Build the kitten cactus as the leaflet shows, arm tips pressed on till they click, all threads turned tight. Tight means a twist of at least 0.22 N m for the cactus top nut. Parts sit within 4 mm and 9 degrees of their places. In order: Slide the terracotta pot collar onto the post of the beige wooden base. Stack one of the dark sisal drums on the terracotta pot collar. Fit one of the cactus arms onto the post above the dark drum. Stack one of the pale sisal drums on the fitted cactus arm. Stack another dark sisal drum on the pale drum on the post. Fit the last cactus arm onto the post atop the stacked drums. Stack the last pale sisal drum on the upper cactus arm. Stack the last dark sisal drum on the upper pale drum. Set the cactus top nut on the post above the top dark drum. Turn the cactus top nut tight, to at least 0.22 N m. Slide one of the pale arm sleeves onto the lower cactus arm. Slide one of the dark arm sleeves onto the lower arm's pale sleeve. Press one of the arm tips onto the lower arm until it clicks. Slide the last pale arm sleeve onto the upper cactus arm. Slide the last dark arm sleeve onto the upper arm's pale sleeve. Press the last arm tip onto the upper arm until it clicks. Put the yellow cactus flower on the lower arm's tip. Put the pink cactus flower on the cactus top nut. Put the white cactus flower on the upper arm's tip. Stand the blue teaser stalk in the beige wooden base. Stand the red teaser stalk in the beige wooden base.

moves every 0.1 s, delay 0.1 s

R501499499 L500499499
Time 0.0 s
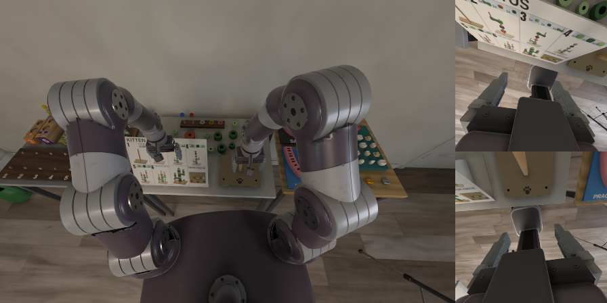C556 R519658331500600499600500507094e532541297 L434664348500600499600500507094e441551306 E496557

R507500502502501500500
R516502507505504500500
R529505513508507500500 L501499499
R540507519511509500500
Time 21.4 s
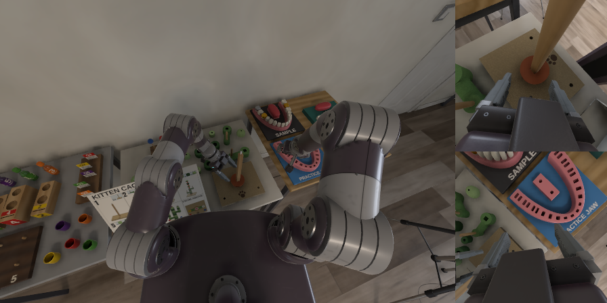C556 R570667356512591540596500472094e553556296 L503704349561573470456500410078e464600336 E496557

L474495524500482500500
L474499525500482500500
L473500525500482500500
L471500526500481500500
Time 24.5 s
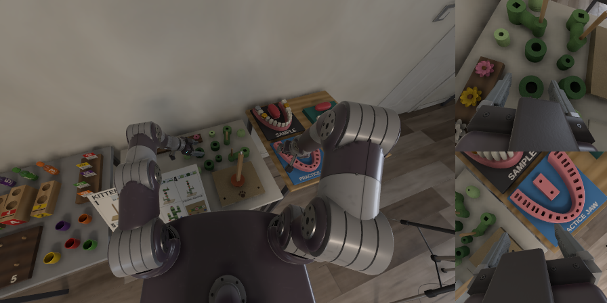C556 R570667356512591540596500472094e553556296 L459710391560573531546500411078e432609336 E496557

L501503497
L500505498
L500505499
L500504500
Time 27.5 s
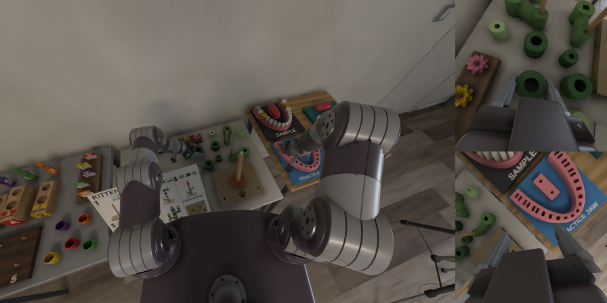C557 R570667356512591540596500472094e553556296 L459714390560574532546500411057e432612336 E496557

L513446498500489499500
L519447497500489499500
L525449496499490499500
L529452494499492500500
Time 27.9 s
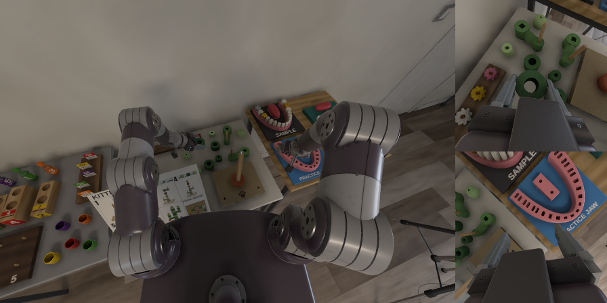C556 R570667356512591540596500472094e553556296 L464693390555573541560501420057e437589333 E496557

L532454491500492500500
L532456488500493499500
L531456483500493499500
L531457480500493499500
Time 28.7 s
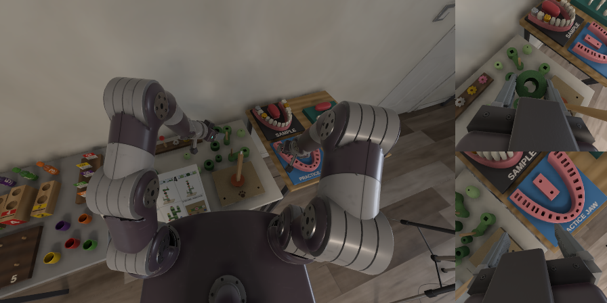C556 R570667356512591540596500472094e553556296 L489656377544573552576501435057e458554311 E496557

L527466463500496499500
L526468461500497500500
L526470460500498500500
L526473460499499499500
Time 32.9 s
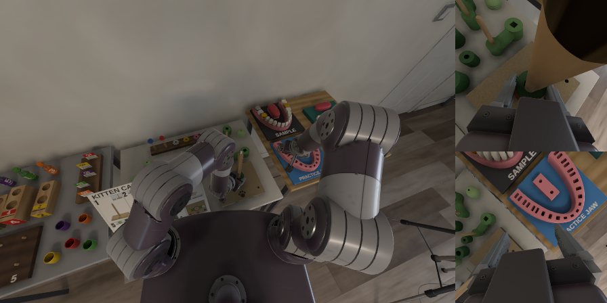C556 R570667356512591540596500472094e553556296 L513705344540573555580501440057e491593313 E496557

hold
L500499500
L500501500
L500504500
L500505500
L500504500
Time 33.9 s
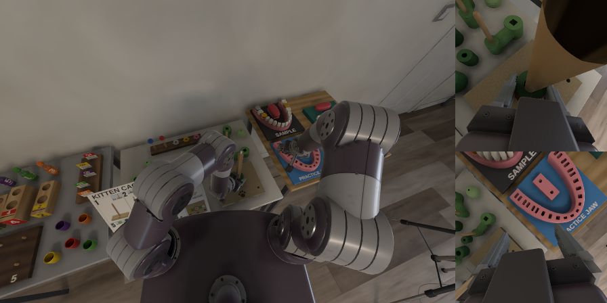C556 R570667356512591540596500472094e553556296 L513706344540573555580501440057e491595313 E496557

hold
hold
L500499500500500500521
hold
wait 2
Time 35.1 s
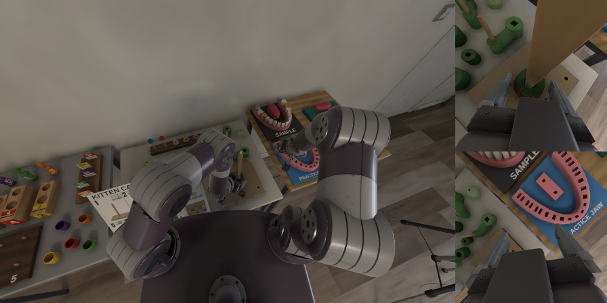C556 R567670359512591540596500471094e551560297 L511702341540573555580502440078e490591311 E496557

R480514515 L491474487498500501500e495472492
R492504504 L496491495
R496501501501500501484 L499497499
R487510510e495511510 L498480498499499501500e498478497
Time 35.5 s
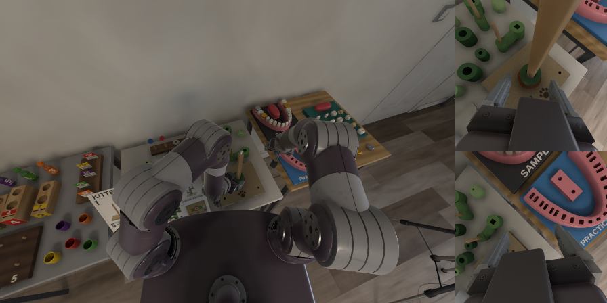C556 R559676366513591540596499471094e548569299 L508693336539575553580501440078e488580308 E496557

R474521521500500500500 L496459496497499501500
R469524524497503501500 L492450497497498501500
R471523522493507502500 L487450500498497501500
R474521519491511504500 L481450501498495500500
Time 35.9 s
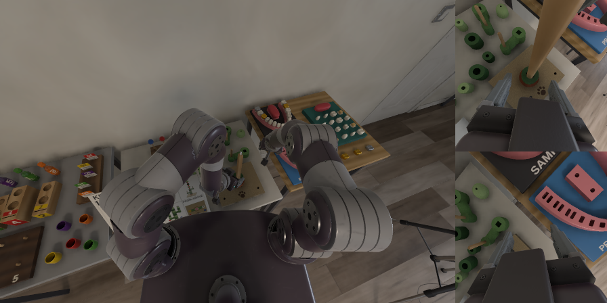C556 R550685373513592538595500469078e543578307 L506680336537577552581501442078e483566304 E496557

R476520516491513505500 L475453502498493500500
R477519515491514505500 L469457503498490501500
R478518514491514506500 L463462503498489501500
R479518513492514506500 L458467504498487501500
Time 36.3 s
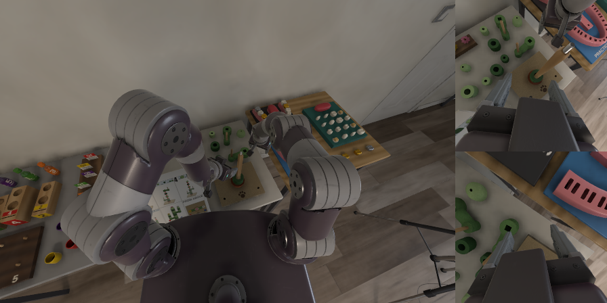C556 R540694381513597522588499452078e538587321 L496660337531579553587499450078e469546291 E496557

R480518512492515506500 L454470504497485501500
R480518512493515507500 L451474504496484502500
R481518512494515507500 L449476505496483502500
R484518510495514507500 L449478505497482501500
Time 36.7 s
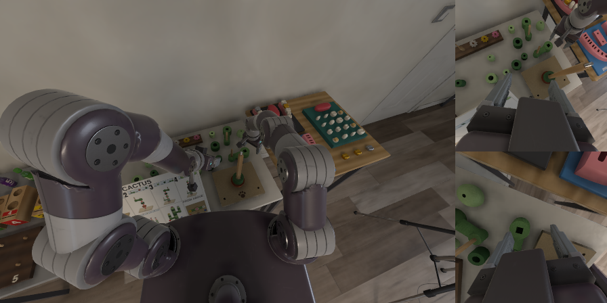C556 R532703387507599507575499434078e535599331 L477647339519582555595499469078e456537278 E496557

R487517508496512506500 L449479504497482501500
R492511505498507504500 L462484502497487501500
R496505502 L476490501498492501500
R499503501 L481493501499494501500
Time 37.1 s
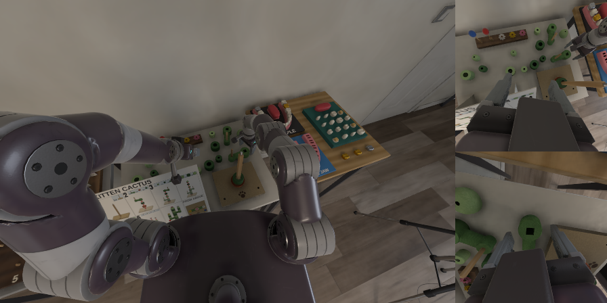C556 R526710390501600500563499422078e534610336 L459639341506584553600498492078e451534268 E496557

R500503500500500500500 L484495501499495501500
R499503500e500501504 L487495501499496500500
R499503501 L486494500499496501500
R499503500 L484494500500495501500
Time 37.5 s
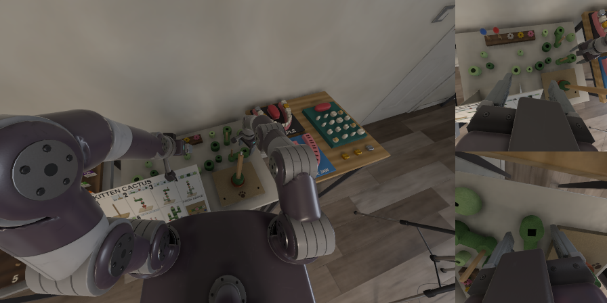C556 R526711391500600500562500422078e534611337 L453636341502585552600498499078e450533267 E496557

R499501500 L481493500499493501500
L469487501497489501500
L456481503496485501500
L449478503496484500500
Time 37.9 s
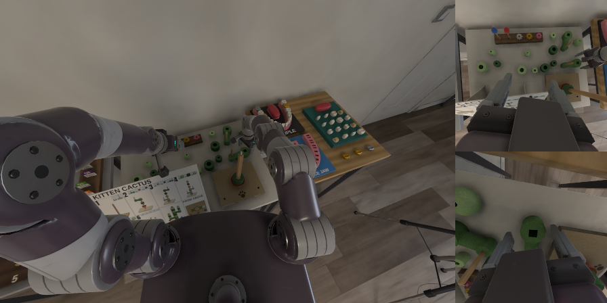C556 R525712391500600500562500422078e534612337 L444632342496587550600499510078e449532265 E496557

L448477502496484500500
L449477502496484500500
L453479502496486500500
L462483502497490501500
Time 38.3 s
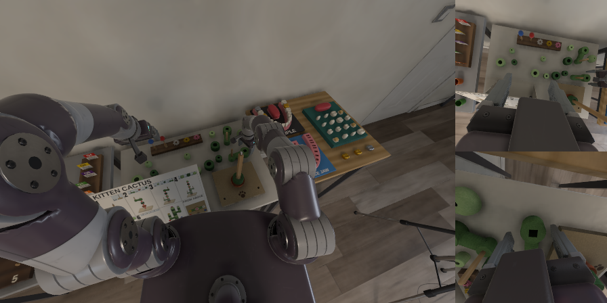C556 R525712391500600500562500422078e534612337 L423623344486590542595499532078e448531265 E496557

L474488501499495501500
L487494500
L497497499500499501500
hold
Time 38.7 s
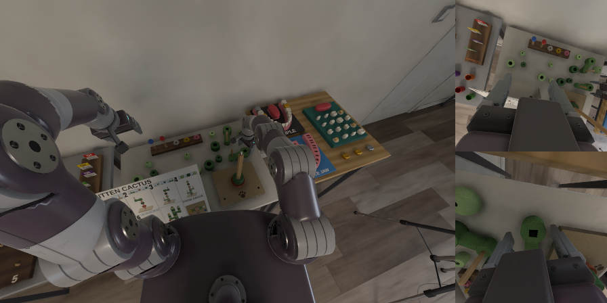C556 R525712391500600500562500422078e534612337 L411618345483591538591500541078e446531267 E496557

R501500499
L500499499
hold
hold
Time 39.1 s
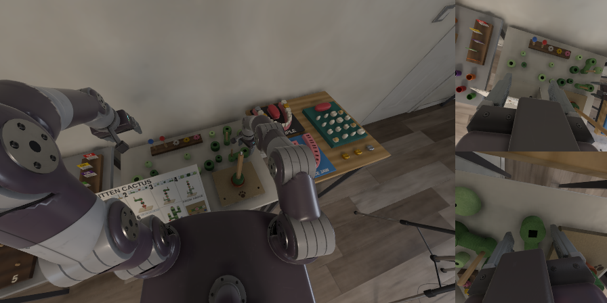C556 R525712391500600500562500422078e534612337 L411618345482591538591501541078e446531267 E496557

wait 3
R500501498500501500500
R499504498
R499505498
R500504498
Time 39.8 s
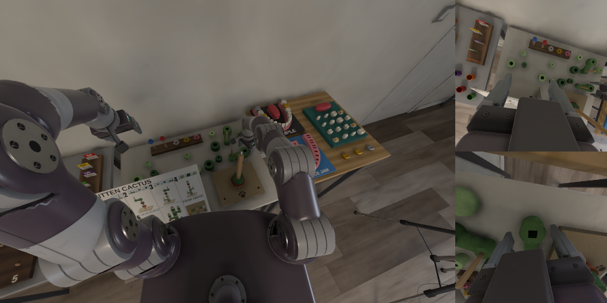C556 R525714391500600500562499421078e534612337 L411618345482591538591501541078e446531267 E496557

R500504498
R500505498
R500505499
R500504499
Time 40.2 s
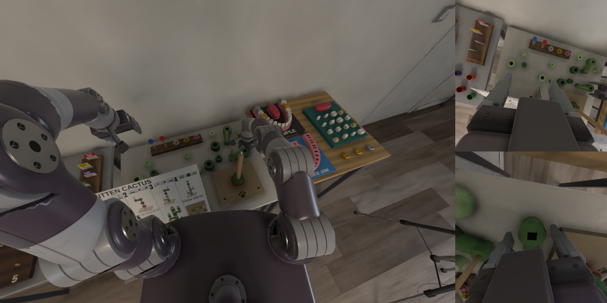C556 R525716390500600500562500421078e534614337 L411618345482591538591501541078e446531267 E496557

R500504499
R500505499
R501505499
R501505499
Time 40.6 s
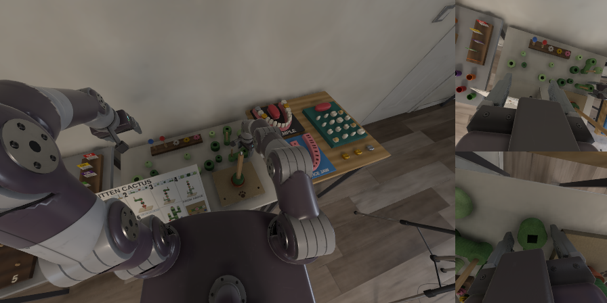C556 R525719390500600500562499421078e533617337 L411618345482591538591501541078e446531267 E496557

R500505499
R500503499
hold
R500499499500500500460
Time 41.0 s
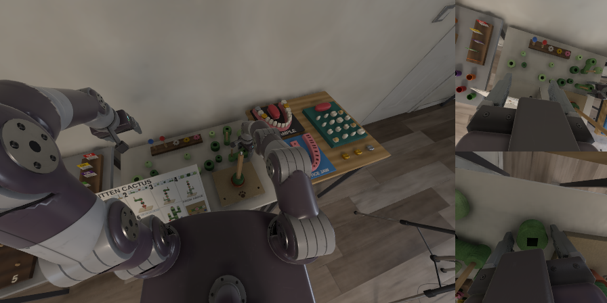C556 R525720390500600500562500421078e533619337 L411618345482591538591501541078e446531267 E496557

R500499499500500500460
R501499499501500500460
R501500499500500500490
R501500499500500500490
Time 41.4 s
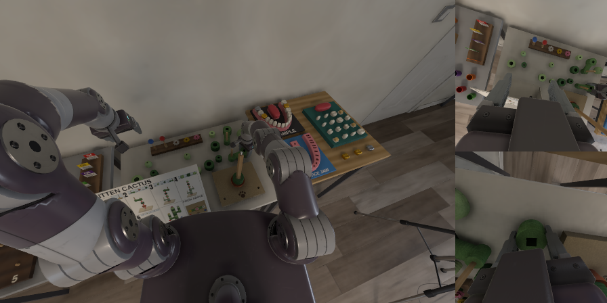C556 R525720390500600500562500421056e534618337 L411618345482591538591501541078e446531267 E496557

R500499500500500500490
hold
hold
hold
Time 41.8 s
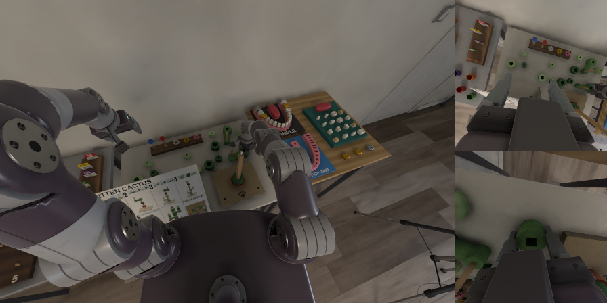C556 R525720390500600500562500421056e534619338 L411618345482591538591501541078e446531267 E496557

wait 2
R501494499500503500500
R501489499500506500500
R500487499501511500500
R500488499500515501500
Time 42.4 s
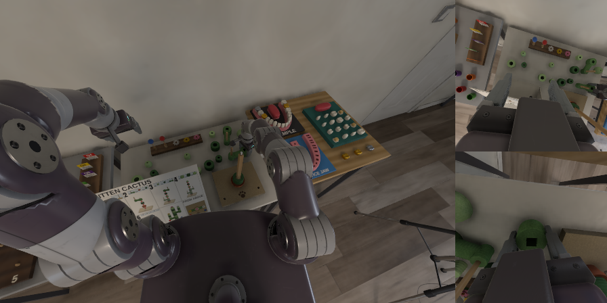C556 R525718390500600500556500417056e534617337 L411618345482591538591501541078e446531267 E496557

R500488499500517501500
R500487500500517500500
R500488499500517500500
R499489499500517500500
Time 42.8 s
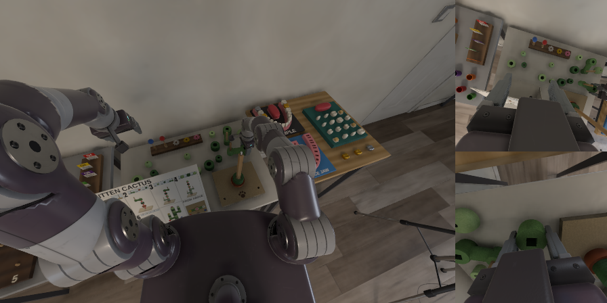C556 R525713390500600500534500406056e534612337 L411618345482591538591501541078e446531267 E496557

R497493500500517500500
R496498501499517501500
R497504501500517501500
R499507502500517500500
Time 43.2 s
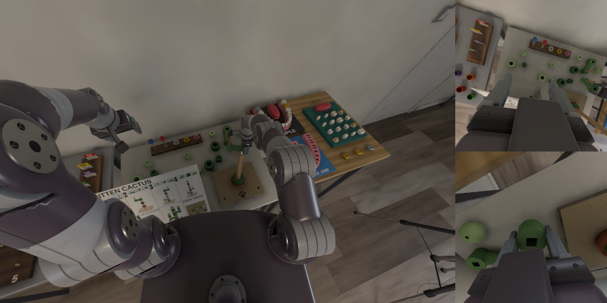C556 R524711391500600499508499400056e533610337 L411618345482591538591501541078e446531267 E496557

R501508501500516500500
R504507499501515501500
R505506498501512501500
R505504498500508500500
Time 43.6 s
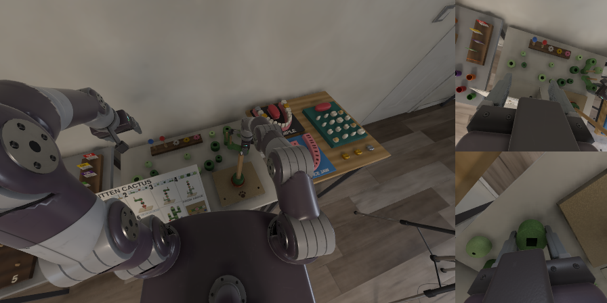C556 R524715391500600500484500401056e533614338 L411618345482591538591501541078e446531267 E496557

R503502499500504500500
hold
hold
hold
R501500499
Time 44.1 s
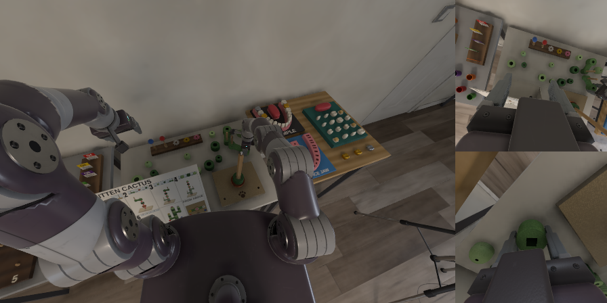C556 R525716391500600500479500402056e534615338 L411618345482591538591501541078e446531267 E496557

R501502499
R500504499
R500505499
R500505499
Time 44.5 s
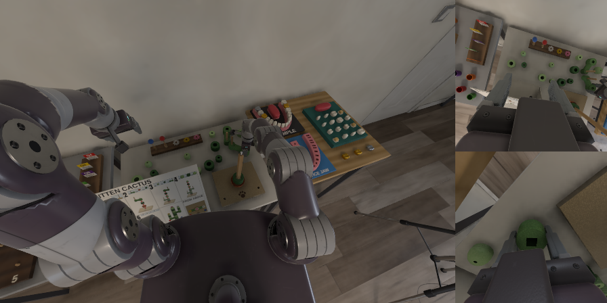C556 R525718391500600500479500402056e534616338 L411618345482591538591501541078e446531267 E496557

R500504499
R500504499
R500504499
R500505500
